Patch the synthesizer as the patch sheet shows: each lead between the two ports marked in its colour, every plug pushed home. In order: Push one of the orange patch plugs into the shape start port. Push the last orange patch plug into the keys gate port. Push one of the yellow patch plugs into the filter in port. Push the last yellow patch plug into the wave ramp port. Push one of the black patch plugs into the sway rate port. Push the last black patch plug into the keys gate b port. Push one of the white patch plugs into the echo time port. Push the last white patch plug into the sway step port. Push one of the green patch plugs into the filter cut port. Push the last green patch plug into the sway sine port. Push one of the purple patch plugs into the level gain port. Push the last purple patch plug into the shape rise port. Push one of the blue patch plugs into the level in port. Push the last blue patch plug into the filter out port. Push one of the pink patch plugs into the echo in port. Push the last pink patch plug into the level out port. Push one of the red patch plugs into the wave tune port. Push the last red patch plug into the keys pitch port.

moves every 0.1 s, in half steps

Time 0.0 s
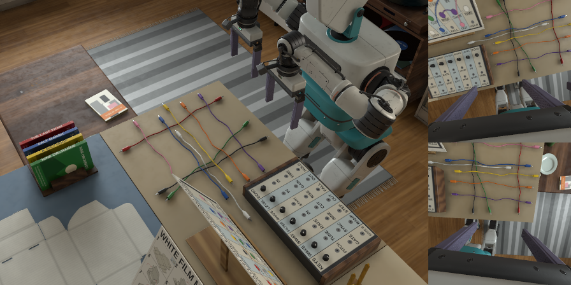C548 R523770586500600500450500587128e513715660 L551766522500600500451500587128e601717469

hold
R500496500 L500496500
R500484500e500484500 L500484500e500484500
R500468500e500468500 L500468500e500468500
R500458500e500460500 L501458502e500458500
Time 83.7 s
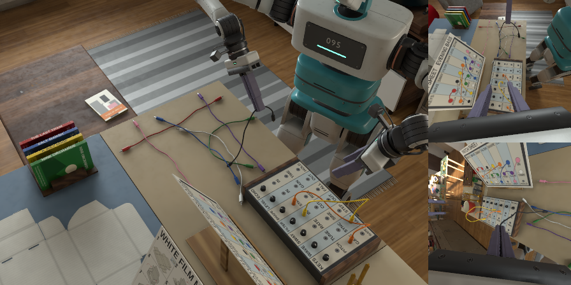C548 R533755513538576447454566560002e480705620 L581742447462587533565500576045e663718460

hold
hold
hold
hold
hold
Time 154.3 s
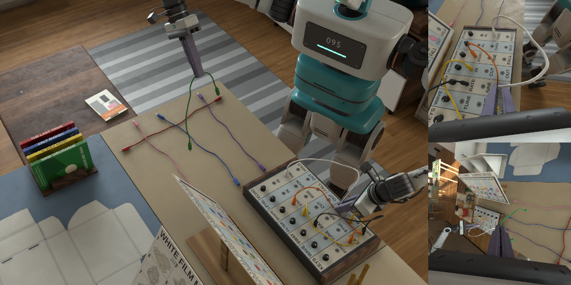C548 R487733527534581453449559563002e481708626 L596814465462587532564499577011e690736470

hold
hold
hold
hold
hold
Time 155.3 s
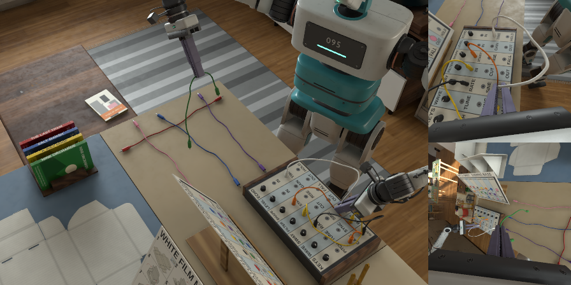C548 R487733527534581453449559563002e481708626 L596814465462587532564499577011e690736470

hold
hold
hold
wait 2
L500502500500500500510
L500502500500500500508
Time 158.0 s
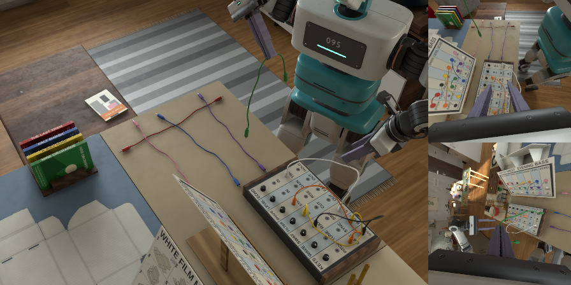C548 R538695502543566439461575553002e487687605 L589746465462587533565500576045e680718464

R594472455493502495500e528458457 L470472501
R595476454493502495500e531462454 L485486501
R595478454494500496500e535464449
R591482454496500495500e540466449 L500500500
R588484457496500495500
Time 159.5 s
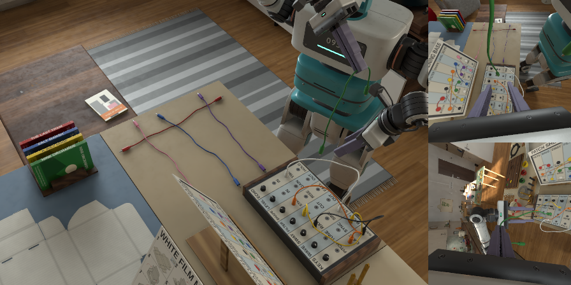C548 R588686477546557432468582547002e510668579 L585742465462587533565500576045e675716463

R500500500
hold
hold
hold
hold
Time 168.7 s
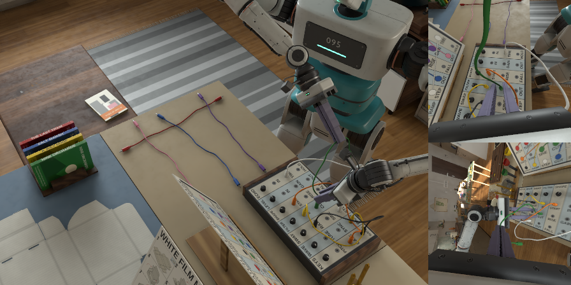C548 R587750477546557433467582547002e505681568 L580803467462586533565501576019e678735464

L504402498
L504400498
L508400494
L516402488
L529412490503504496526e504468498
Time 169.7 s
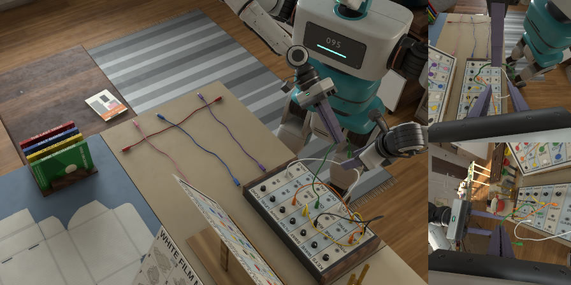C548 R587750477546557433467582547002e505681568 L597763472478586547575484564045e680723464

L542516535513518485500
L527512524508512489500
L515506513505506496500
hold
hold
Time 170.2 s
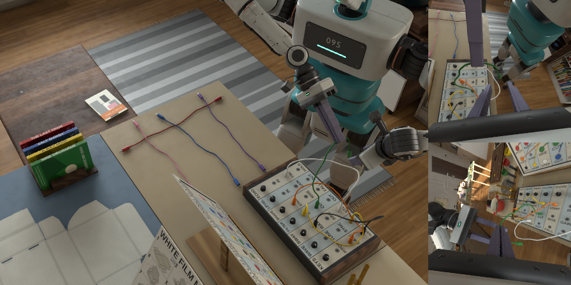C548 R587750477546557433467582547002e505681568 L604765477490583554579474555045e680724464

L500500500
hold
L500504504
L498512510502500499500
L494522521503500501489
L492532533504498503500
L490536538504498503500
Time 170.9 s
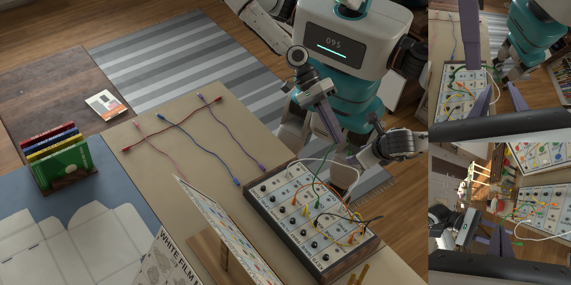C548 R587750477546557433467582547002e505681568 L603770482489582556579474555045e682726465

L488530535504498503500
L489522528
L492514520
hold
L499502503
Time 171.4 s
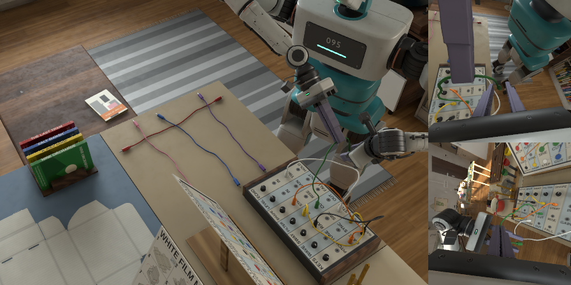C548 R587750477546557433467582547002e505681568 L600775489488581557579474555034e682728465

L500500500500500500466
L500500500
hold
hold
hold
hold
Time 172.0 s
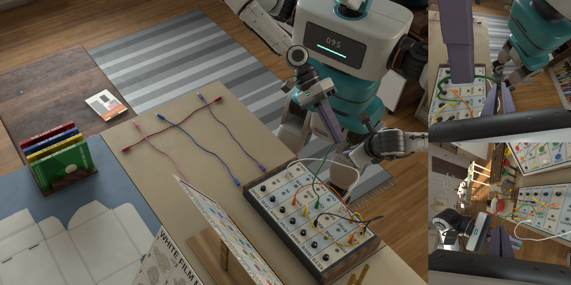C548 R587750477546557433467582547002e505681568 L600775489488581557579474555011e682728465

hold
hold
hold
hold
R500500500500500500524
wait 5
R497496504
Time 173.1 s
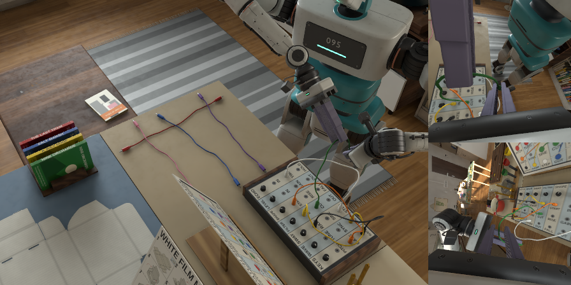C548 R587750477546557433467582547026e505681568 L600775489488581557579474555011e682728465

R494486510
R485472523 L497496495
R473456540502502499500 L493492486497498504500
R460458551506510499500e507442579 L486482471494492505500
R452476552514520497500e501462575 L478470451490488507500
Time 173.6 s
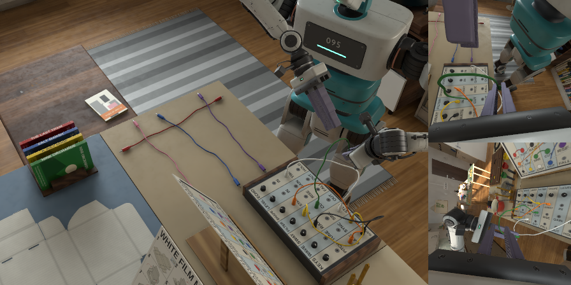C548 R582743484545558432469582549026e505670582 L599774487486582556579475556011e682727465

R450502549521526497500e500476560 L470462434487484511500e496480497
R453520541521528497500e503484538 L465458424486482511500
R457530534522530496500e503488525 L463456416482480513500
R459532531522530496500e506490517 L461460415483478515500
R459532531521528497500e505490515 L468494429486482511500
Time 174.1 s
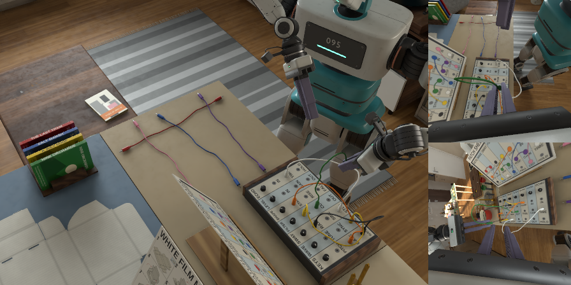C548 R568746497529570435489570571026e506666593 L589762464466586539568494573011e680723464

R459532531521528497500 L481546456490490507500
R460532533522530496500 L490584478495494504500
R460532533523530498500 L498598492
R460532533523530498500e487510502 L502598499
R460534533521530497500e482516500 L500596500
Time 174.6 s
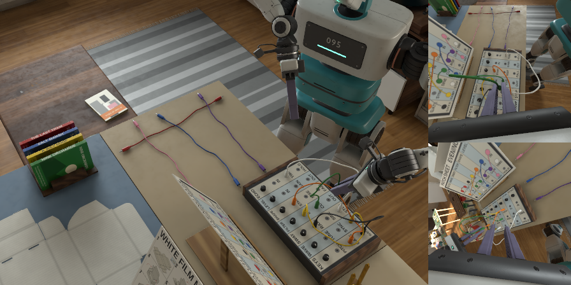C548 R558754505515581443511556582026e505666595 L586780458462586533565499576011e681729465

R458536534521528497500e492506502 L498594501
R459536535522528496500 L500590500
R463538534522530496491 L502576499
R461540534521530497500 L500552500
R461540534521530497500 L500532500
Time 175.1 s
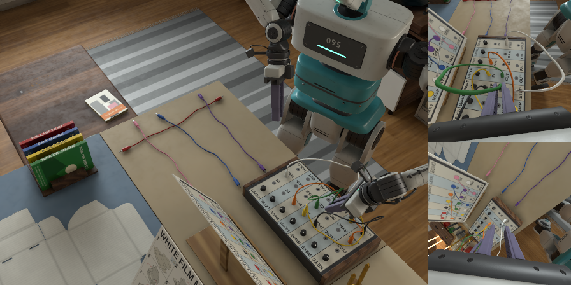C548 R546765515504591460540536585018e503668595 L586805458461586533565500576011e680736465

R462542536521530497500e479522488 L500520500
R463546534521528497500e475528485 L500510500
R463548534522528496500e475532485 L500504500
R462552536522530496500e466544485
R464556535521530497500e460556486
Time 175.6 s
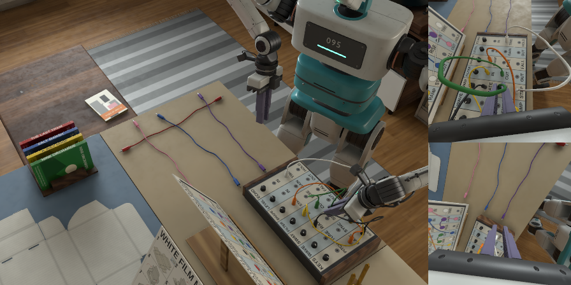C548 R536777524500597477562518577017e496676592 L586808458461586533564500576011e680737465

R464566535521528498500e456568483
R466578534521528497500e456578483
R470588530517526498500e461582483
R476594525514520497500e469582482
R482594518511514499500e474584484
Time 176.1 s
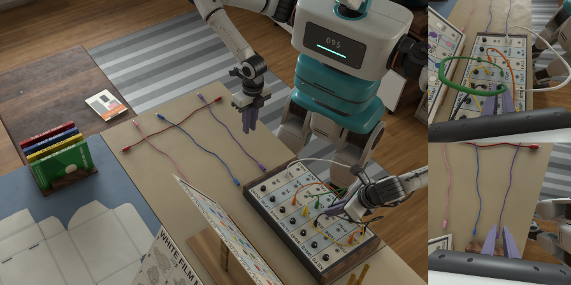C548 R527801534500600497581502558017e485698587 L586807458462586533564500577011e680737465

R489588510504508500500e483576484
R495570504e488564490
R499546503500500500500e493548495
R500526500
hold
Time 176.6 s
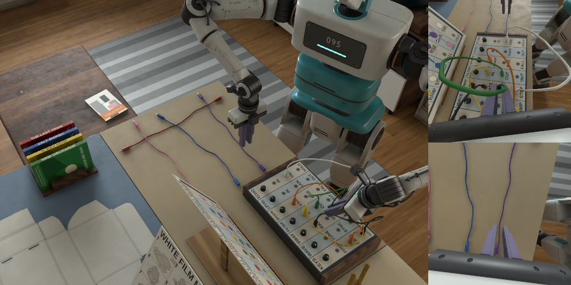C548 R525818536500600500583500555017e482714584 L586807458461586533564500577011e680737465

hold
hold
hold
L500502500
L500504500
L498508501
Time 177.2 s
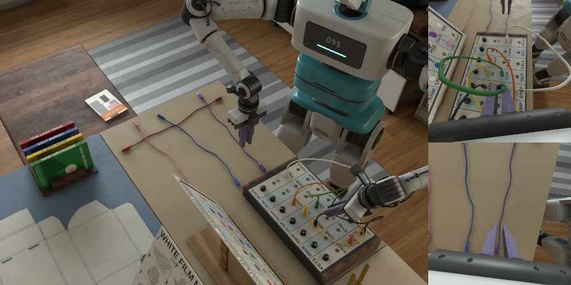C548 R525818535500600500583500555017e482713584 L586808458461586533564500576011e680737465

L498512501
L500514500
L500514500
L500510500
L500508500
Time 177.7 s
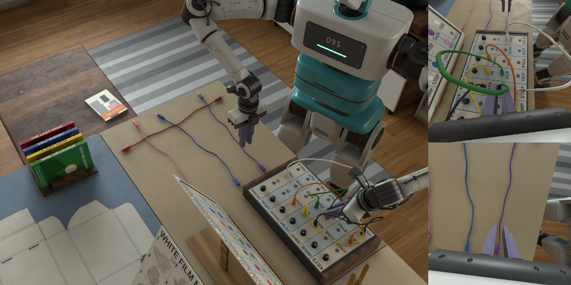C548 R525818535500600500583500555017e482713584 L586811458461586533564500576011e680738465

hold
hold
hold
hold
L500508500
R500502500 L500512500
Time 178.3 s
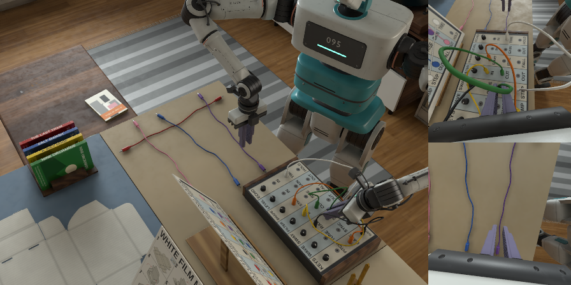C548 R525818536500600500583500555017e482713584 L586811458461586533564500576011e679739465

R500510500500502500500 L500520500
R498520501 L500522500
R498536501500504500500 L500524500
R498548501500504500500e499536494 L500524500
R498542501e496546502 L500518500e496498497
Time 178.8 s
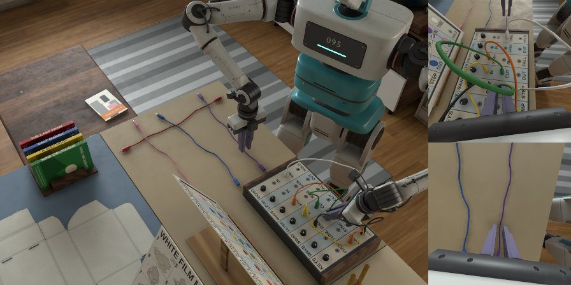C548 R525827536500600500585500553017e482719583 L586813458461586533564500576011e679740465

R499530498500502500500e497538504 L500516500
R498520496e499518498 L500510500
R499512498 L500504500
R500506500 L500502500
hold
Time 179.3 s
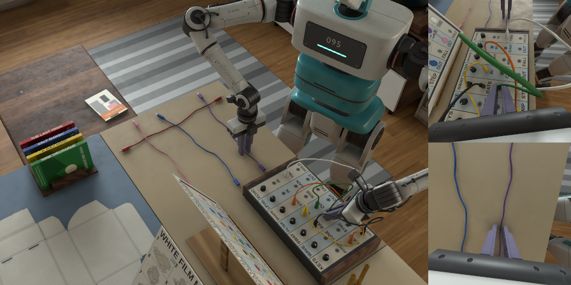C548 R525830536500600500585500552017e482724583 L586813458461586533564500576011e679738465

hold
R500506500500500500483
hold
hold
hold
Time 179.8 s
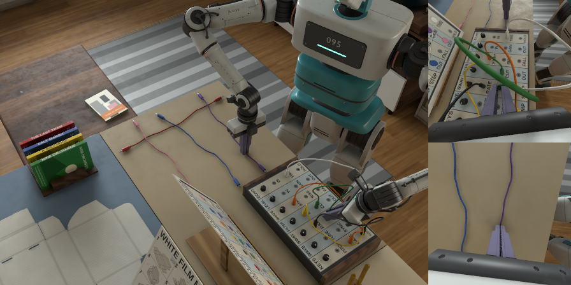C548 R525830536500600500585500552002e482724583 L586813458461586533564500576011e679738465

R498504501
R498492501
R498476501
R500448500
R500426500
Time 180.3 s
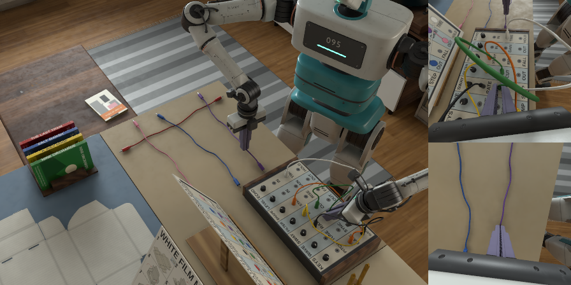C548 R525824536500600500585500552002e481721585 L586813458461586533564500576011e679738465

R502410499501502497500
R502400499502506495500e499446530
R500398500501512493500e499448538
R501398502501516488500e499456545
R501400502499520485500
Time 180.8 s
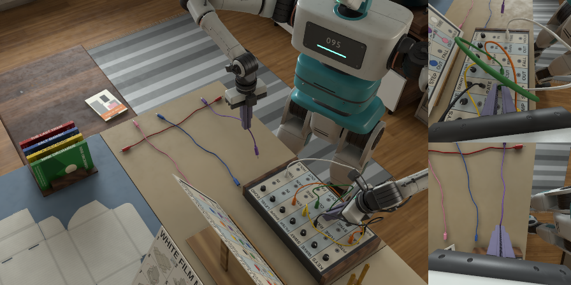C548 R525797536506600499589495545002e480707596 L586813458461586533564500576011e679739465

R502400499498524483500
R502398499499526480500
R502398499501528479500
R502398499501530479500
R500398500498530479500e508480539
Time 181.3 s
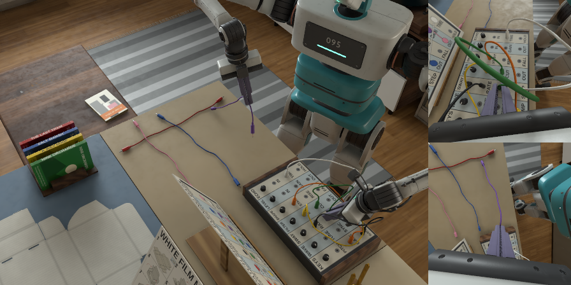C548 R525765536525597493596477518002e480702609 L586813458461586533564500577011e679738465

R500398500498528479500
R501398497498528479500
R501398497499528480500
R499398498499528480500
R501406497499528480500e509482518
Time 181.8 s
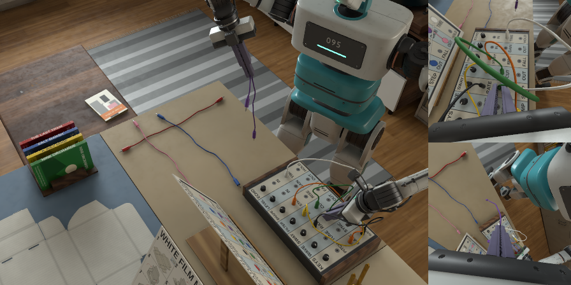C548 R525736536540590482591458493002e482697617 L586813458461586533564500577011e679739465

R501418497498524483500e510482515
R499440498498516487500e506488508
R499464498500510491500
R499484498
hold
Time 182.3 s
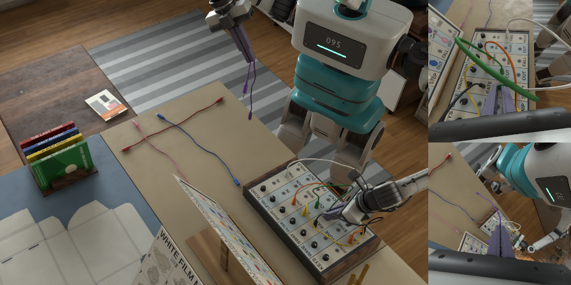C548 R525724536545586477585451483002e484694620 L586813458461586533564500577011e679738465

hold
hold
hold
hold
hold
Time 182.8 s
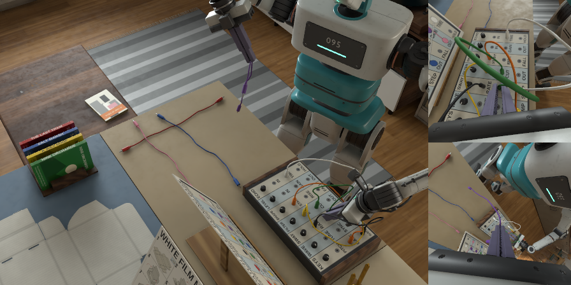C548 R525724535545586477585451483002e484694620 L586813458461586533564500576011e679738465

hold
hold
hold
hold
hold
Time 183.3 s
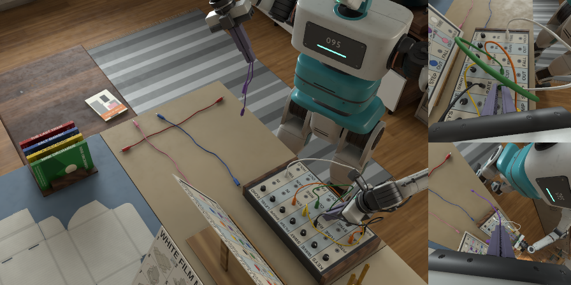C548 R525724535545586477585451483002e484694619 L586813458461586533564500576011e679738465

hold
hold
hold
hold
hold
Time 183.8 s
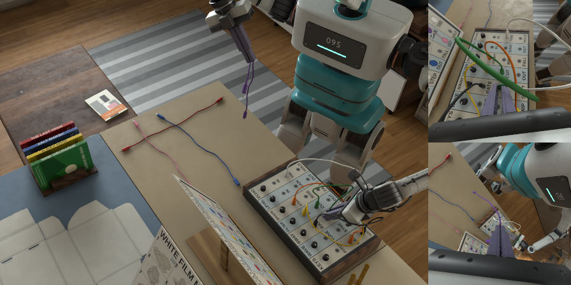C548 R525724535545586477585451483002e484694619 L586813458461586533564500576011e679738465

hold
hold
hold
hold
hold
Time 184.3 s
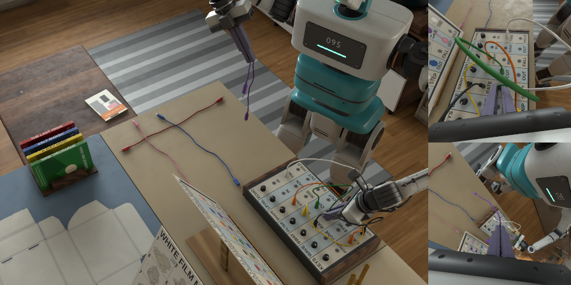C548 R525724535545586477585451483002e484694619 L586813458461586533564500576011e679738465

hold
hold
hold
hold
hold
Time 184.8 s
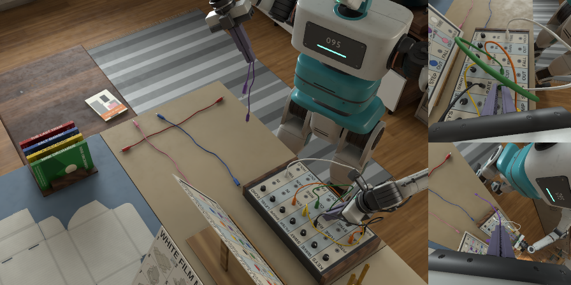C548 R525724535545586477585451483002e484694619 L586813458461586533564500576011e679738465

hold
hold
hold
hold
hold
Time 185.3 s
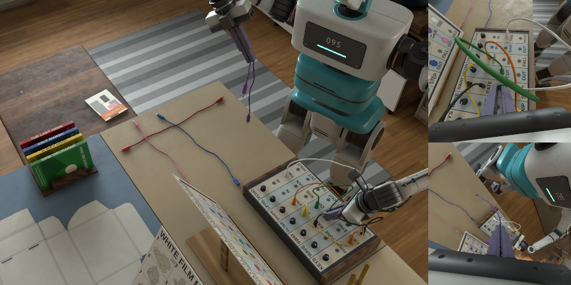C548 R525724535545586477585451483002e484694619 L586813458461586533564500576011e679738465

hold
hold
hold
hold
hold
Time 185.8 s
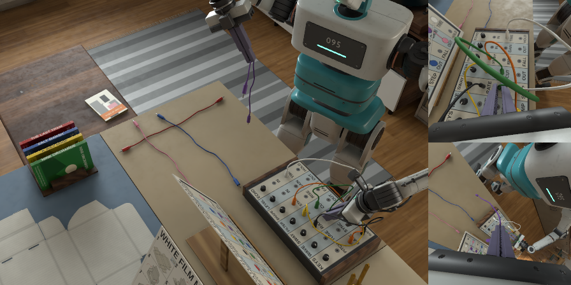C548 R525724535545586477585451483002e484694619 L586813458461586533564500576011e679738465

hold
hold
hold
L500502500500500500510
L500502500500500500508
hold
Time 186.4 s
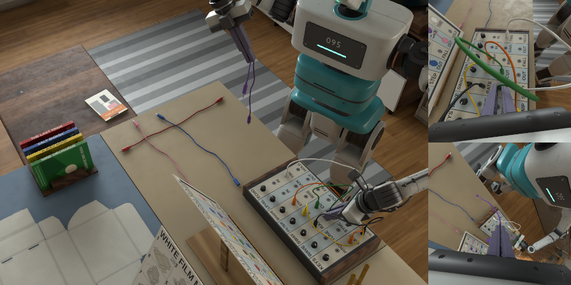C548 R525724535545586477585451483002e484694619 L586813458461586533564500576013e679738465

hold
hold
hold
R500498500 L500496500
R503494496500502500500 L503486496
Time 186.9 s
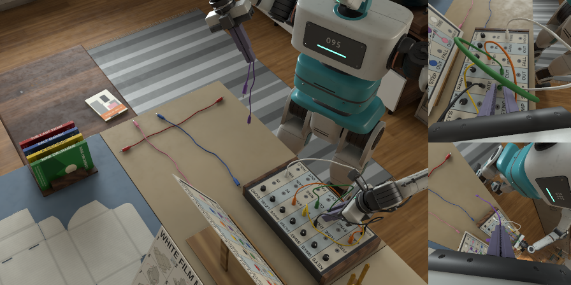C548 R525724535545586477585451482002e484694619 L586813458461586533564500576019e679739465

R505486493499504498500 L506472495
R508474485498506496500 L508446494
R510464480500506496500 L507424492
R513456476499508494500 L506410495
R516448470498510492500 L502400499
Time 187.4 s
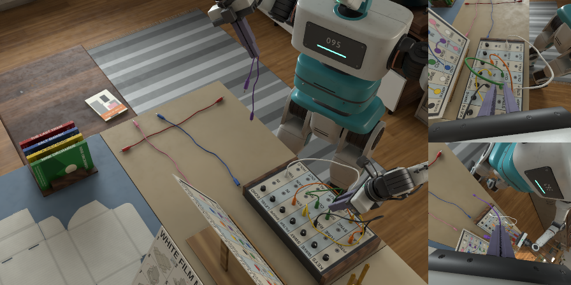C548 R528716531547584474582448478002e485691616 L588797456461586532564500577019e682733466

R521442465498512492500 L501398502
R524440457500514491500 L500400500e498466496
R528438448499514489500 L500398500
R530434443497514490500 L498398501502500499526
R533434440497516490500e532460456 L495400507
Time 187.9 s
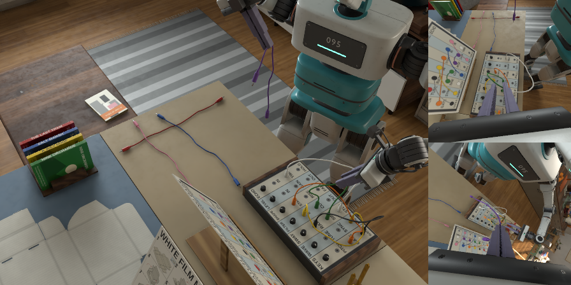C548 R536697517551580467573440467002e490682605 L588765456461586533564500577019e681725465

R537436433499516489500e536460451 L490406520500502500500
R539442430498516487500e535466448 L474424544
R539450425497514488500 L460440564
R538458426497514490500 L453456576e467472492
R537466431498512492500 L453464581
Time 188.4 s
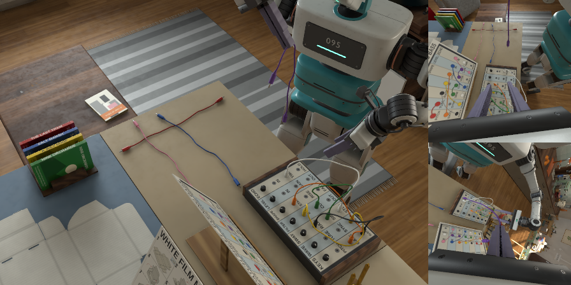C548 R546684499553575460562434459002e501672589 L580748470462587532565500576045e674717462

R534472441497510495500 L457470576
R527476451497510495500 L461474566
R520482459497508495500 L472480547
R516488465498506496500 L483488528
R515492471500504496500
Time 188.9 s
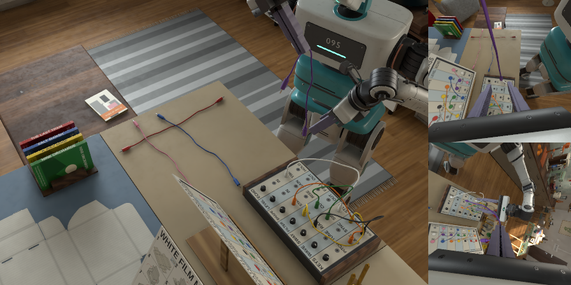C548 R553678485554571455555430455002e509670579 L571742485462587532565500576045e665713461

R514494478 L499500503
R508496485499502498500 L500500500
R505498491
R501498497
hold
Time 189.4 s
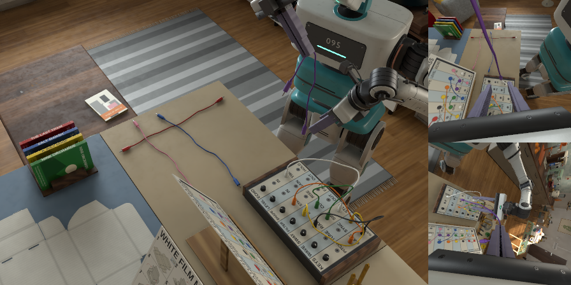C548 R555677481554571454554429454002e511670575 L571742485462586533565500576045e665713461

hold
hold
hold
hold
hold
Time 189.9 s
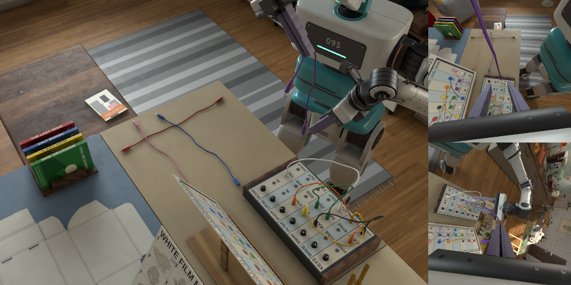C548 R555677482554571454554429454002e511670575 L571742485462586533565500576045e665713461

L497506504
L495514507
L491526513498500501500
L486536518499500503489
L482540522499500503500
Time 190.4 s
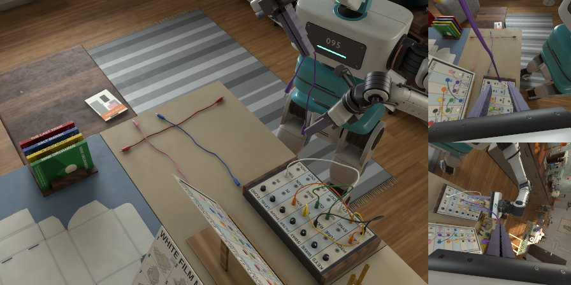C548 R555677482554571454554429454002e511670575 L568748489461586532565501576043e665716460

L478538524499500503500
L479530521
L483520515
L487512511
L493506508
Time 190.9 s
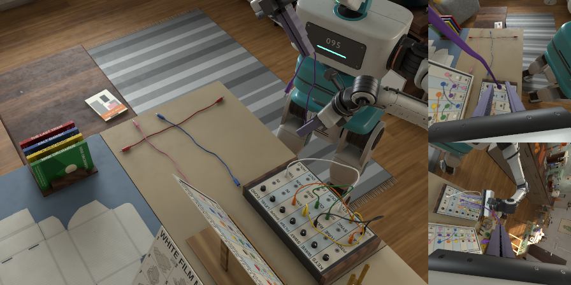C548 R555677482554571454554429454002e511670575 L563754493460586532565502576034e661718459

L497502504
hold
L500500500500500500466
hold
hold
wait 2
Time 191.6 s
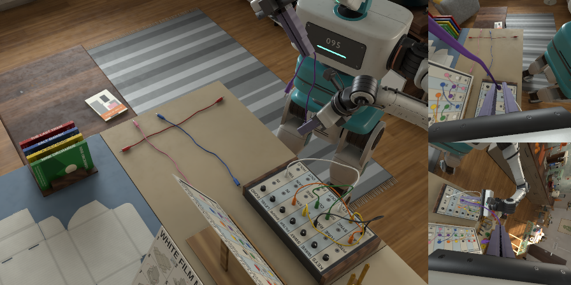C548 R555677482554571454554429454002e511670575 L563755494460586532565502576012e661718459

hold
hold
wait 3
R500514500 L504508489e507498501
R500532500 L507520479501500497500e512502501
R500558500 L508546476
